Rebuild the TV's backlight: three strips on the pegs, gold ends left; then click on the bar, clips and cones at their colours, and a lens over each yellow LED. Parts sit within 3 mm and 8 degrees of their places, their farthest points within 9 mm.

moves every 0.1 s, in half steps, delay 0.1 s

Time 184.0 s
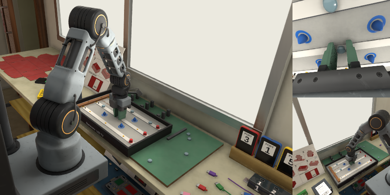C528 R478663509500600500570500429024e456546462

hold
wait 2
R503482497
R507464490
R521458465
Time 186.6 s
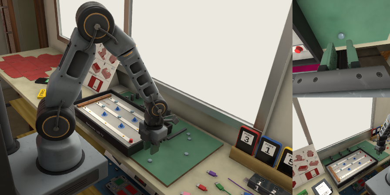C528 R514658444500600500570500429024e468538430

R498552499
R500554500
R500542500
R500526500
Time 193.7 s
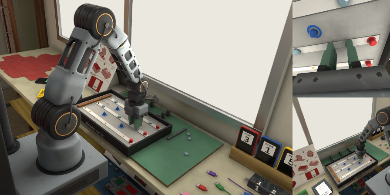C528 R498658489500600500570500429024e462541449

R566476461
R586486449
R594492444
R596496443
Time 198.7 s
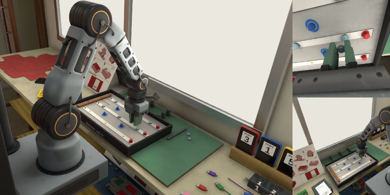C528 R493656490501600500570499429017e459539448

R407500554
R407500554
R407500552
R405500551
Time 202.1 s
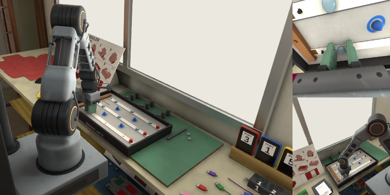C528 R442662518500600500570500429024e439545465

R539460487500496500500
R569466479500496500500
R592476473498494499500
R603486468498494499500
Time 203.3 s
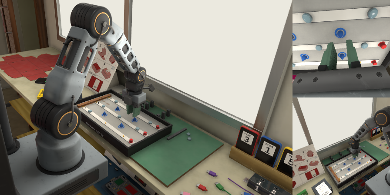C528 R500654500500600500579500439024e463543453

R608500467500494500500
R606500467500492500500
R608500467501492498500
R608502467499494498500
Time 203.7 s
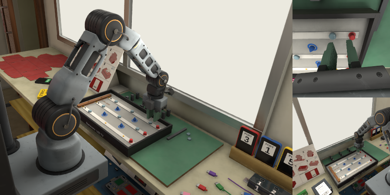C528 R522654493500600501582500443024e474547452

R608502467498494499500
R608502467500492500500
R606506467501492498500
R601508470501494498500
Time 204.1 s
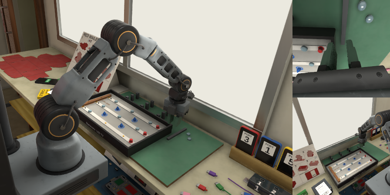C528 R545654486500600500585500447024e485555450

R580514476498496499500
R555516485498496499500
R525512493501498498500
hold
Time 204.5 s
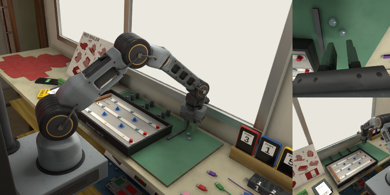C528 R557657482500600500586500450024e493562449

R500500500
hold
R500502500
R498520499
R498538499
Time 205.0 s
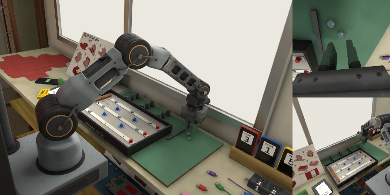C528 R558657482501600500586500449024e493562449

R500552500
R500554500
R500542500
R500526500
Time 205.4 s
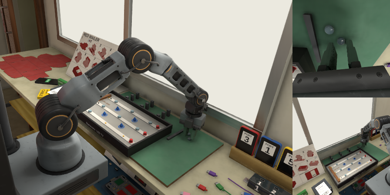C528 R557668482500600500586500449024e496568451

R500512500
hold
hold
R500498500500500500476
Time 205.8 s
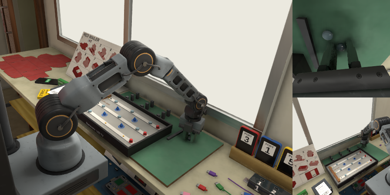C528 R557670482501600500586500449024e497569451

hold
hold
hold
hold
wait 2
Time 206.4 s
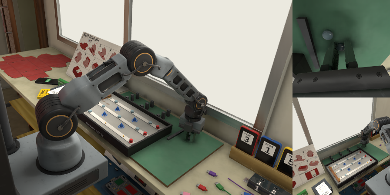C528 R557670482501600500586500449017e497569451

hold
R498480501
R491460502
R465444504
R438442506
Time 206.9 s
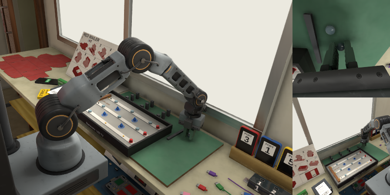C528 R554663482501600500586500449017e493563450

R413452512
R400470512
R394486514
R390494513
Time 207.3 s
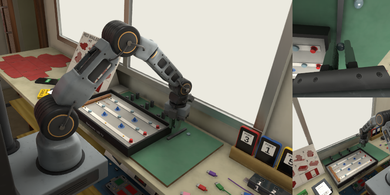C528 R535656485501600500586499449017e480551449

R387498514
R390498513
R392500514
R392500514
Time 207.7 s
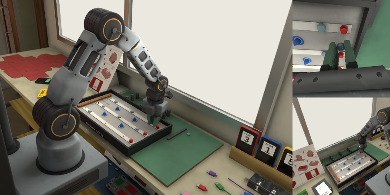C528 R511655488501600500586499449017e468543449

R391500516
R389500515
R390502513
R392502514
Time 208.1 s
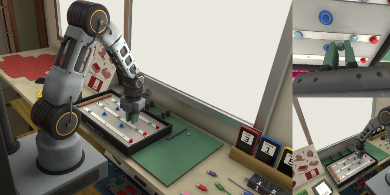C528 R488655491501600500586499449017e457539448

R392504514
R397508515
R417514511
R445516509
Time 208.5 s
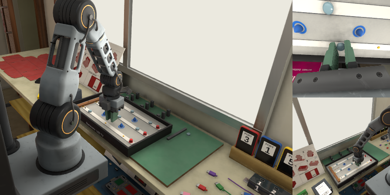C528 R467657493501600500586499449017e448537448

R472510504
hold
R500500500
hold
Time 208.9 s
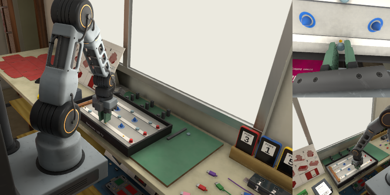C528 R463658494500600500586500449017e447537450

R502502501
R499512502
R499520502
R499520502
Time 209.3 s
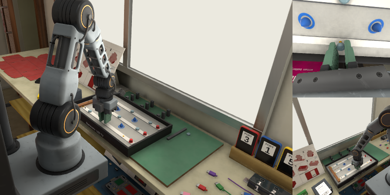C528 R463661494500600500586500449017e448538452

R502514501
R500512500
R500516500
R500518500
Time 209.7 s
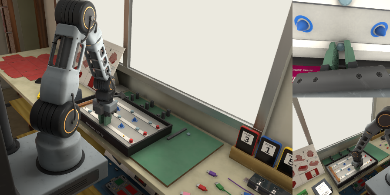C528 R463663494501600501586500449017e449539454

R500522500
R500524500
R500518500498500501510
R500510500498500501507
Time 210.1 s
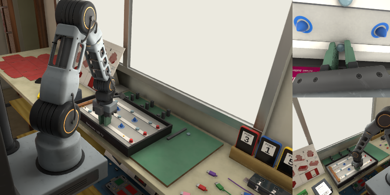C528 R463663494501600501586500449017e449540454

R500500500
R500500500500500500500
R500500500
hold
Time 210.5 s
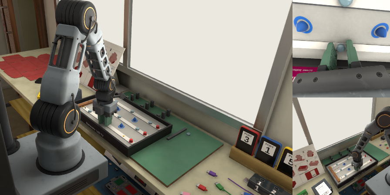C528 R463663494500600500586500450024e449540454

hold
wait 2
R504482499
R511464499
R538458499500504500500
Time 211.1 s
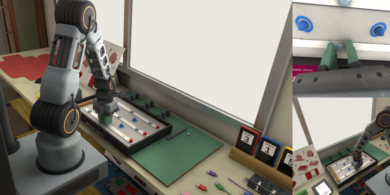C528 R464660494500600500586500450024e448538451

R569466500500506500500
R594478499500508500500
R605486498500508500500
R609494497500508500500
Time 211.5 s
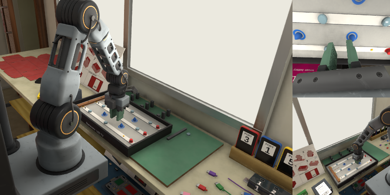C528 R482654494500600501584500445024e454538448

R609498497498508499500
R609500497498510499500
R609500497501510498500
R611502498501508498500
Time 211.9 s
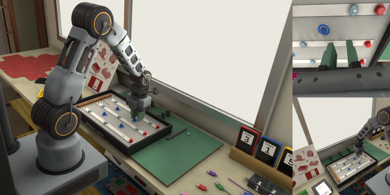C528 R505654493500600500580500440024e465542450

R609502499499508498500
R611502500498508499500
R611502498500510500500
R609502497501510498500
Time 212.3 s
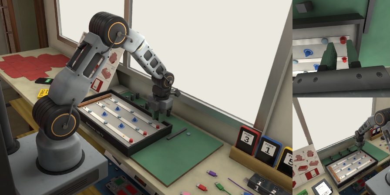C528 R528654493500600500576500435024e477550452

R609502497501508498500
R607504498500508500500
R604508500500508500500
R582514499501506498500
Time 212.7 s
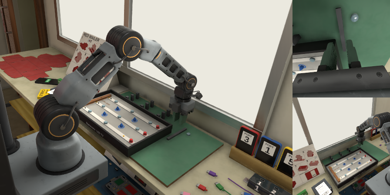C528 R551655492499600500572500430024e489561454

R552516499501504498500
R525512499
hold
R502500501
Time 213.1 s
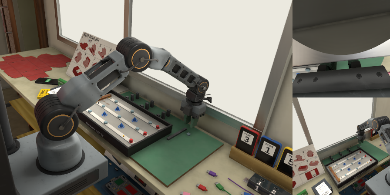C528 R558657492500600500570500429024e494567454

hold
R500500500
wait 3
R498500501
hold
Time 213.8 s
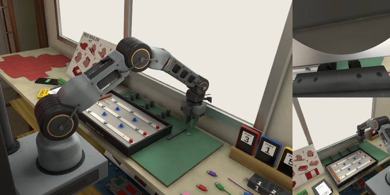C528 R558657492500600500570500429024e494567454

hold
hold
R500518500
R501540498
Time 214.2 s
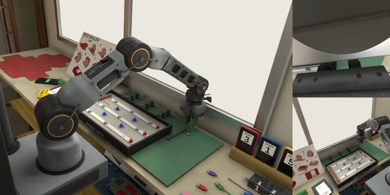C528 R558657492500600500570500429024e494567454

R501554498
R501554498500502500500
R500542500
R500528500
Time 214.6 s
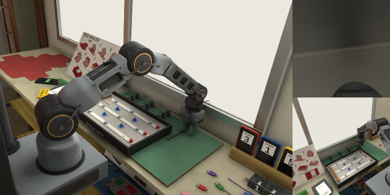C528 R558668492500600500570500428024e497572456

hold
hold
hold
R500500500500500500476
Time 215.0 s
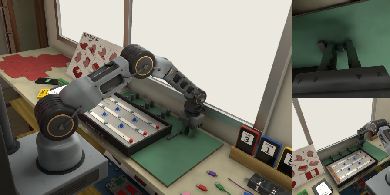C528 R558670492500600500570500428024e497573456

hold
hold
hold
hold
hold
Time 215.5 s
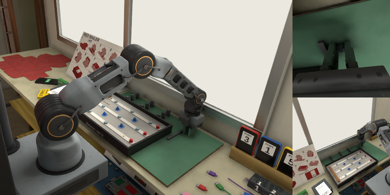C528 R558670492500600500570500428017e497573456

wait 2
R498478499
R490456497
R463440491
R434442482
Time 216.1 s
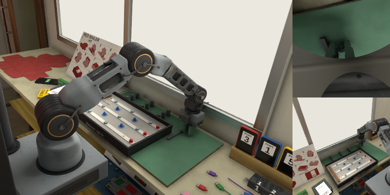C528 R557664491501600500570500428017e493567454

R411454478
R396472471
R390486469
R386494470
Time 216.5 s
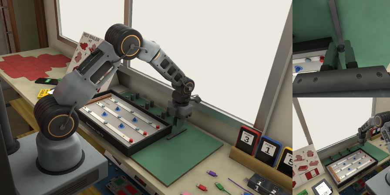C528 R538656486501600500570500428017e480551449

R386498470
R388500469
R388502469
R388502471
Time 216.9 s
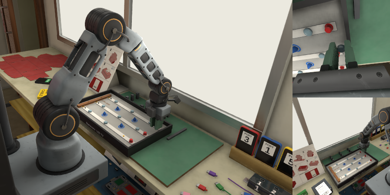C528 R514655480501600500570500428017e467541445

R388504471
R394508470
R415514477
R442516485
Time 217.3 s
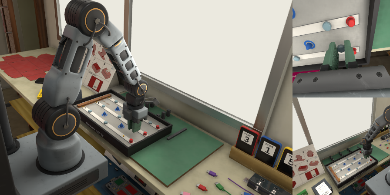C528 R494656475501600500570500428017e458537441

R473510492
R492504498
hold
hold
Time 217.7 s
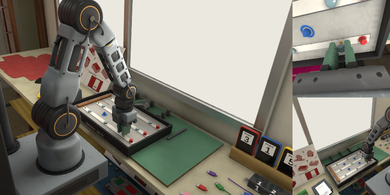C528 R486658472500600500570500428017e455536440

R500500500
hold
R500506500
R500516500
R500520500
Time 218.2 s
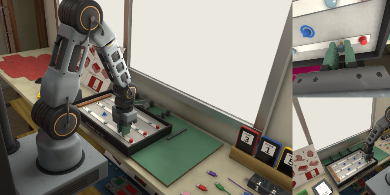C528 R486659473500600500570500428017e456536441

R500516500
R500514500
R500516500
R500516500
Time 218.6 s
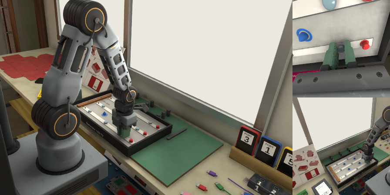C528 R486663473500600500570500428017e459538444

R500520500
R500522500
hold
R500514500500500500510
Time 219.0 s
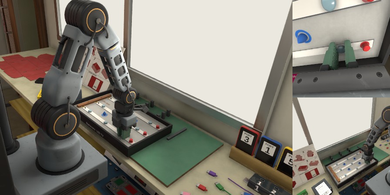C528 R486663473500600500570500428017e459538444

R500504500500500500507
R500498500
hold
hold
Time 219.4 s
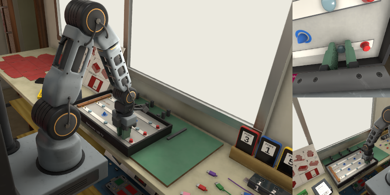C528 R486663473500600500570500428027e458538443

hold
hold
hold
R500486500
R500468500
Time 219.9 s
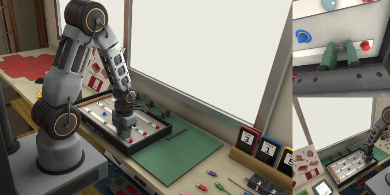C528 R486663473500600500570500428024e458537443

R500444500
R500426500
R500418500
R500420500
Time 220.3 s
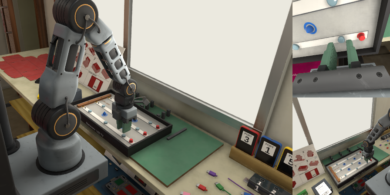C528 R486650473501600501570500428024e448533432

R500438500
R500458500
R502480501
hold
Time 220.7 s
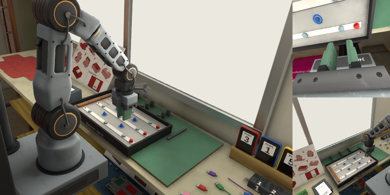C528 R486638473501600501570500428024e442531426

hold
hold
hold
hold
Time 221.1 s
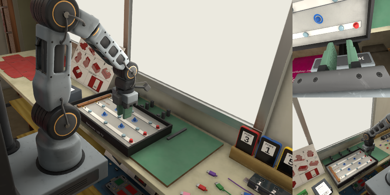C528 R486638473501600500570500428024e442531426

hold
hold
hold
hold
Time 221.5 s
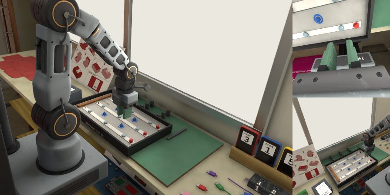C528 R486638473501600500570500428024e442531426

hold
hold
hold
hold
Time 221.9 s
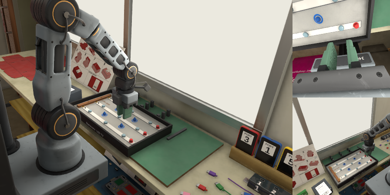C528 R486638473501600500570500428024e442531426

done
